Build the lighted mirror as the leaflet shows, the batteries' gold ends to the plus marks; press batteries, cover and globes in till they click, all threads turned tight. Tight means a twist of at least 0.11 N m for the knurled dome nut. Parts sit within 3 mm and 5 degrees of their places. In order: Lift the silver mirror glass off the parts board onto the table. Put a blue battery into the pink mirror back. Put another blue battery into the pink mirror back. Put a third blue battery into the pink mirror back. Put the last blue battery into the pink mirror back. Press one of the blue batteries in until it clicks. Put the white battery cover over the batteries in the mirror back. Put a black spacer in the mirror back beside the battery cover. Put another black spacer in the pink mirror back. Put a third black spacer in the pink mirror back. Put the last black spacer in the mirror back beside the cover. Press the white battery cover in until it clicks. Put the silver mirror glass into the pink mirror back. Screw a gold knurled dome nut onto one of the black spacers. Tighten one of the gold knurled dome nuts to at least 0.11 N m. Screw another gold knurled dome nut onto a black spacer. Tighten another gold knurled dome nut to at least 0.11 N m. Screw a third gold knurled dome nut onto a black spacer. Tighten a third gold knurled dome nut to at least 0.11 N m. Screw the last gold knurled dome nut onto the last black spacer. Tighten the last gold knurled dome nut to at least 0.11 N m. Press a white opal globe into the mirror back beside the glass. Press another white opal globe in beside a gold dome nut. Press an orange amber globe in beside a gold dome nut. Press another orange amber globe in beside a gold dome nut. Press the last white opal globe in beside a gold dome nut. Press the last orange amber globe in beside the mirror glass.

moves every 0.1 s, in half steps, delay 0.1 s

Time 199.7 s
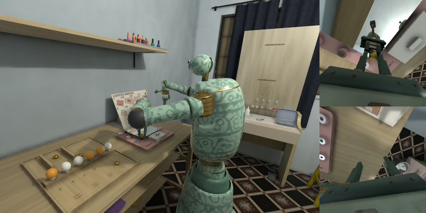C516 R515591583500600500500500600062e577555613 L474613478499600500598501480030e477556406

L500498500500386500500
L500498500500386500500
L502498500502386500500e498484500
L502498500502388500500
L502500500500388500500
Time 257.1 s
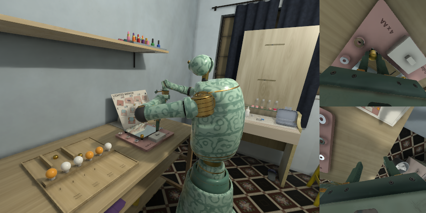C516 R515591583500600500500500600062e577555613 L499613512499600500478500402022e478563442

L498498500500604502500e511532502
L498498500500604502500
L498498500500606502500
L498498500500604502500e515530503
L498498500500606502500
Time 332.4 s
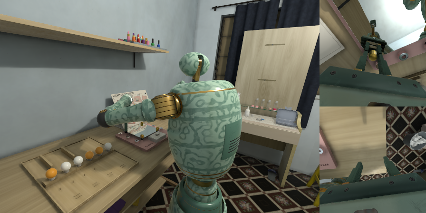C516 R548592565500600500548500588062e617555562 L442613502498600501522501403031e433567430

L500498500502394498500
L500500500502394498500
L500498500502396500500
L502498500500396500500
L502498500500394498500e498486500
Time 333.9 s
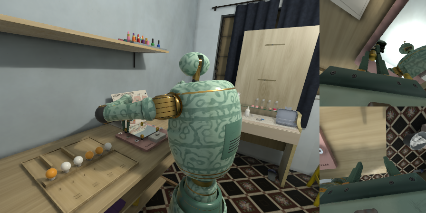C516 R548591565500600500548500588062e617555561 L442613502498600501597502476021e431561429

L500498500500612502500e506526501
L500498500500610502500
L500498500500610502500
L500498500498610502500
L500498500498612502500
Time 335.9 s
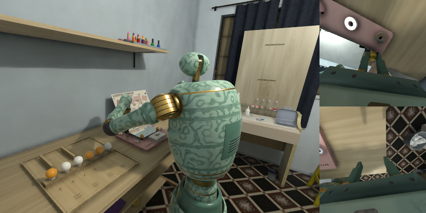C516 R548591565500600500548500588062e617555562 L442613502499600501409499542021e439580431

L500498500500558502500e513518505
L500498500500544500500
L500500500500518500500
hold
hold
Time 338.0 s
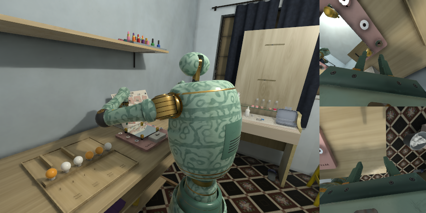C516 R548592565500600500548500588062e617555561 L438600495498600500400498493039e432566427

L456498424500424498506
L456498424500418498500
L456498424500418500505
L456500422500416500500
L456500422500416500500
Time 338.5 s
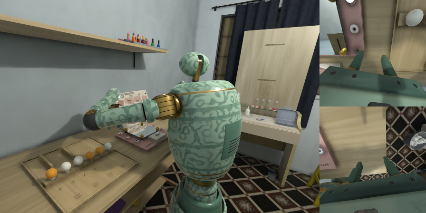C516 R548591565500600500548500588062e617555562 L428600477499600500424499435050e428561406

L459498425500418500500
L459498427500418498500
L463498436500420498500
L469500445500426500500
L476498458498444500500
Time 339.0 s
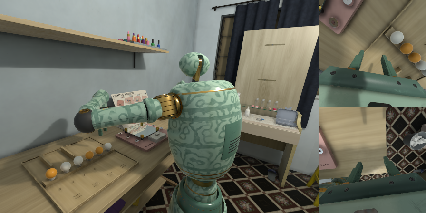C516 R548591565500600500548500588062e617555562 L416600457500600501497501400050e429554387

L483498469498464500500
L490498484500482500500
L499500494
hold
hold
B500499501
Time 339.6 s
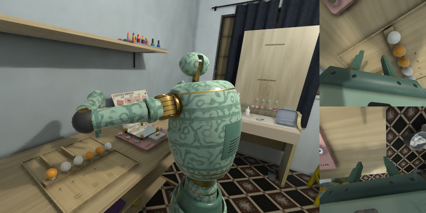C516 R548591565500600500548500588062e617555562 L413600451500600501520501402050e431552381

B501491510
B503477526
B506462543
B508452554
B509448558
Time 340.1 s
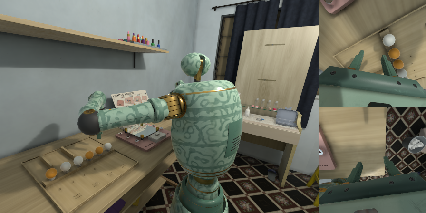C516 R544591570500600501542499591062e614555571 L417601447500600501527501404050e440552378

B508452553
B506462542
B503478525
hold
L499502496500500500500
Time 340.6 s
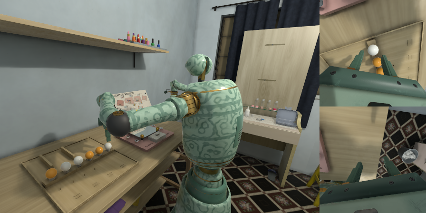C516 R534592583500600500526500597062e602555595 L430600440500600500543500409050e464552375

L500500498
hold
hold
hold
hold
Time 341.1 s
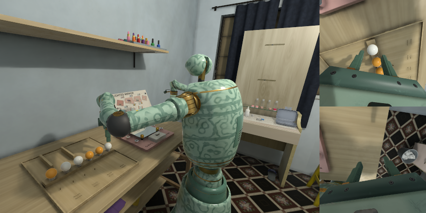C516 R534592582500600500526500597062e602555595 L430600440500600500543500410050e464552375

L500518500
L498536502
L498548500
L500550500
L502542500
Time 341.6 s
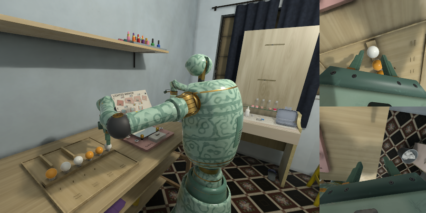C516 R534591582500600500526500597062e602555595 L429605440500600500543500410050e464554376

L500528500
L500514500
hold
hold
hold
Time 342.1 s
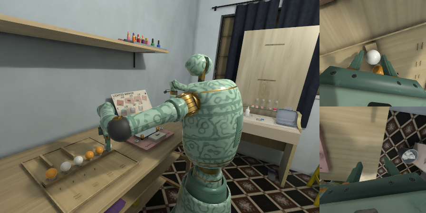C516 R534591582500600500526500597062e602555595 L429614440500600500543500410050e464557376

L500498498500500500460
L500498498500500500460
L502498500500500500460
L502500500500500500490
L502488502500500500490
L503468505500500500490
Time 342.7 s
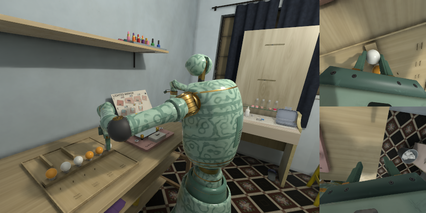C516 R534591582500600500526500597062e602555595 L429614440500600500543500410036e464556376

L510440516
L519416529500502500500
L534416550500504500500
L552436577500506500500
L564464596500506498500
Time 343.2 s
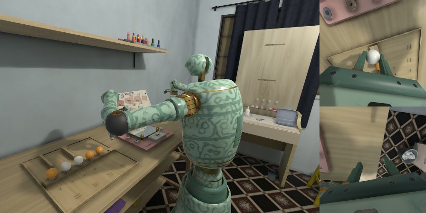C516 R534591582500600500526500597062e602555595 L435596448499600500541501409036e462552379

L571484607500508498500
L574496611500508500500
L573500609502506500500
L574500611502506500500
L574500611502508498500
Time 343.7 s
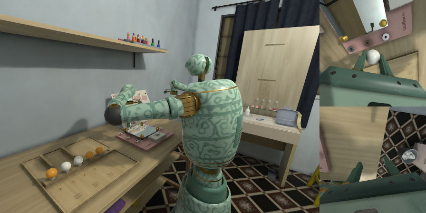C516 R534591582500600501526500597062e602555595 L453593477500600500535500406036e452552402

L573498609502508500500
L574498611502506500500
L571498609502506500500
L571500609502508500500e526502619
L574500611502508500500e537504621
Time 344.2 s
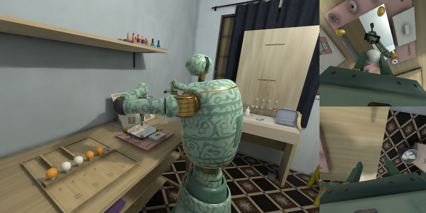C516 R534591582500600501526499597062e602555595 L473593506500600499529500404036e452550434

L574500611502506500500e548502614
L568510604502506500500e553510603
L559528589502506500500
L540546559
L516552527504502499500
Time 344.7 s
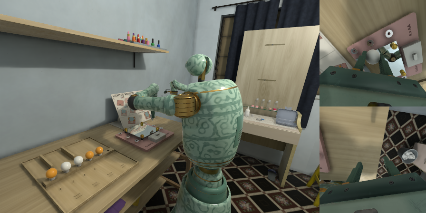C516 R534592582500600500526500597062e602555595 L490597532500600499523499403036e465552463

L503540505
L498520498
hold
hold
hold
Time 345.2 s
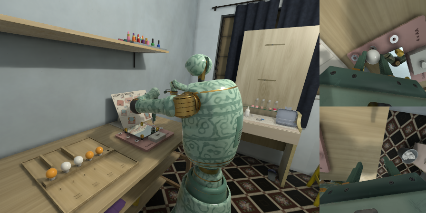C516 R534591582500600500526500597062e602555595 L491604534500600501523501403036e468558465

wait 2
L502506500498500500500
L502514498498500502500
L502516498
L500516500
L500516500
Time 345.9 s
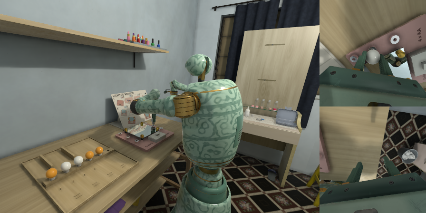C516 R534592582500600500526500597062e602555595 L491607534499600500523500403036e468560466

L502518500
L502520498
L502520498
L500518500
L500524500
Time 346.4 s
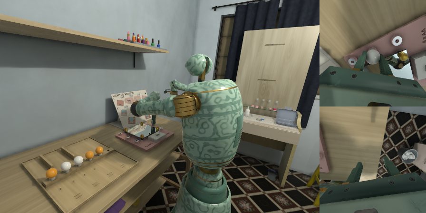C516 R534591582500600501526500597062e602555595 L491611534499600500523501403036e469563465

L500528500
L502528500
L502530500
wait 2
L502522500
L502516500
L502508500
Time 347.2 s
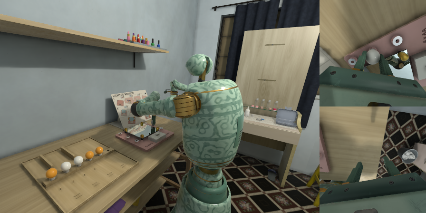C516 R534591582500600501526500597062e602556595 L491611534499600500522500403036e469563465

L502502500
L502500500
L502498500
L502496500
L502494500
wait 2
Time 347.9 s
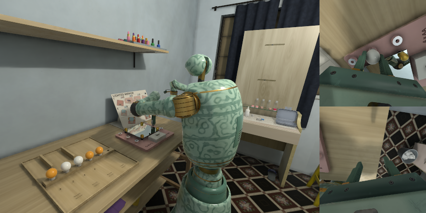C516 R534591582500600500526500597062e602555595 L491611534499600500522500403036e468563465

L502496500
L502498500498500500512
hold
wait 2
L500498498
L500486498
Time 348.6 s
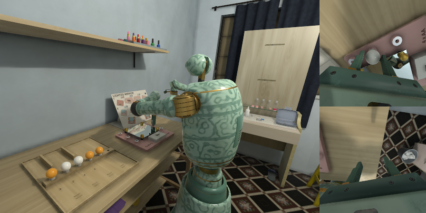C516 R534591582500600500526500597062e602555595 L491611534499600499523500403048e469562466

L500472500
L502466500
L500466498
L493468487
L484474473500498500500e480490476
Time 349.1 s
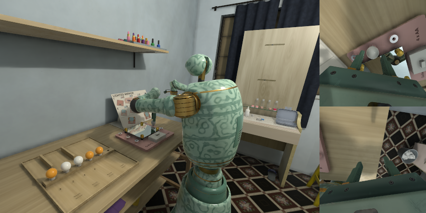C516 R534591582500600500526500597062e602555595 L491603534499600499522500403048e468557466

L464486447500492500500
L447494419500484498500
L435498402500474498500
L432500394500468500500
L429500391498462500500e462496383
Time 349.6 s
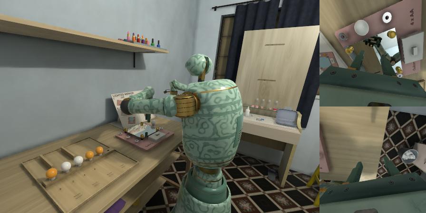C516 R534591582500600500526500597062e602555595 L478601515499600500536500407048e458555450

L429500391498456500503
L426500389498454500500
L429500391498456498500
L428500389498454498500
L428500389498454500500
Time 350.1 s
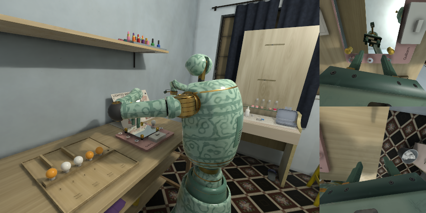C516 R534591582500600500526500597062e602555595 L461600490499600500566500425051e451553418

L429500391498454500500
L427498391498454500500
L427498391500456500500
L426498389500456500500
L429500391498456500500
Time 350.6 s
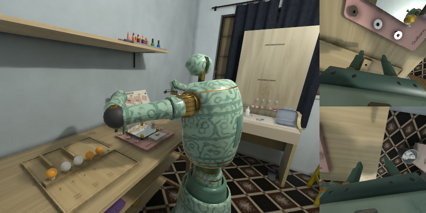C516 R534591582500600500526500597062e602555595 L442600461500600500591500458051e456550390

L429500393498456500500
L429500393498454500500
L429498393498456502500
L429498393498458502500
L427498393498458502500
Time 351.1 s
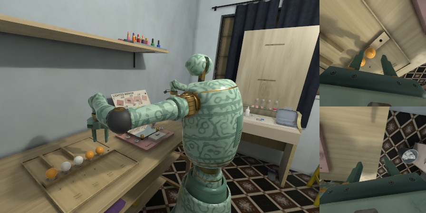C516 R534591582500600500526500597062e602555595 L421600429500600500600500502051e465547373

L432498398500464502500
L439500409500470502500
L457510436498480500500
L476518464498490500500
L489514486498496502500
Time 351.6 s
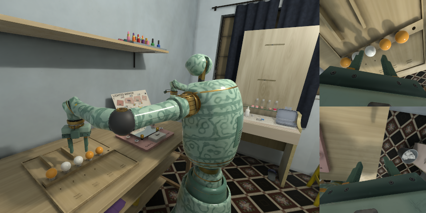C516 R534591582500600500526500597062e602555595 L406602407501600500596499529051e468547369

hold
hold
L502500500500500500500
hold
hold
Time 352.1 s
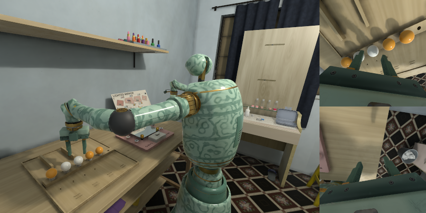C516 R534591582500600500526500597062e602555595 L405603405500600500595500530051e468547369

hold
L502514500
L502530500
L503538497
L502538498
L502532500
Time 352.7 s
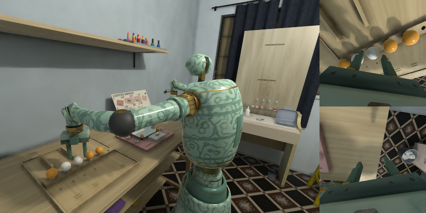C516 R534591582500600500526500597062e602555595 L406609405500600500595500530051e468548369

L500524502
L502512500
hold
hold
L500498500
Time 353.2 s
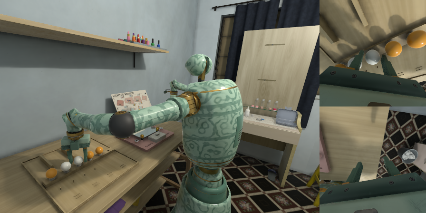C516 R534591582500600500526500597062e602555595 L406614405500600500595500530051e468549369

L500498500500500500460
L500498500500500500460
L500500500500500500460
L500500500500500500490
L502496500500500500490
L503480503500500500490
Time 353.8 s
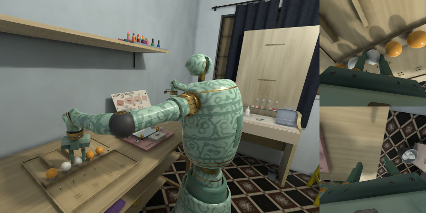C516 R534591582500600500526500597062e602555595 L406614405500600500595500530036e468549369

L504458509
L507432521
L511414532500502500500
L522424561500510500500
L530444590500516498500
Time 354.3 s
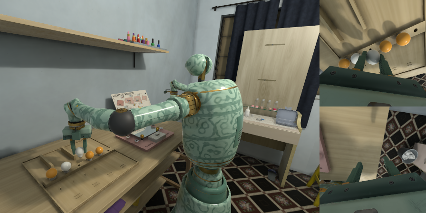C516 R534591582500600500526500597062e602555595 L407603408500600500595500530036e468547369

L536470607500522498500
L538490615500528498500
L540500618502530500500e467504554
L540500618502530500500e466500561
L541498620502532500500
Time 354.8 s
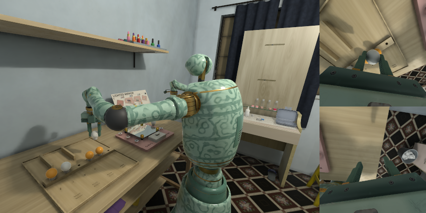C516 R534591582500600500526500597062e602555595 L416593437500600499600500509036e461547380

L541500620502532500500
L540500616502530500500
L540500618502530500500
L538500618500532500500
L538502615500532500500
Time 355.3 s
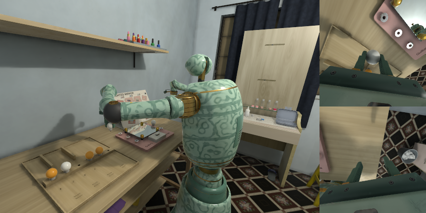C516 R534591582500600501526500597062e602555595 L427593469500600500598500480036e452548401

L534520599502530500500
L527540574502526500500
L515552540502518502500
L505546513502512502500
L500528500
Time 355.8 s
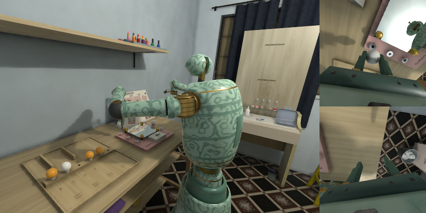C516 R534591582500600500526500597062e602555595 L434599491500600499591499458036e451553421

hold
hold
hold
hold
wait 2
L503506497
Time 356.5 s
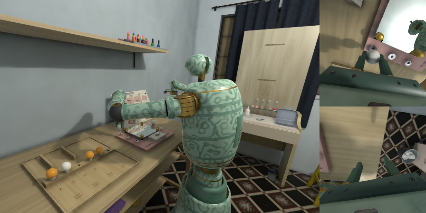C516 R534591582500600500526500597062e602555595 L434604492500600500589500455036e451556421

L503512497
L503516497
L502516498500500502500
L500518498
L500518500
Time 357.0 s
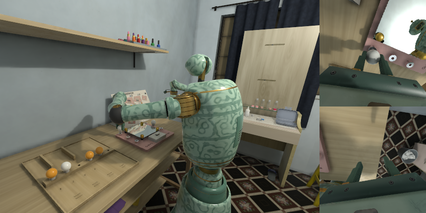C516 R534591582500600500526500597062e602555595 L434608491499600500589501455036e452558420

L500518500
L502520500
L502516498
L502522498
L502526498
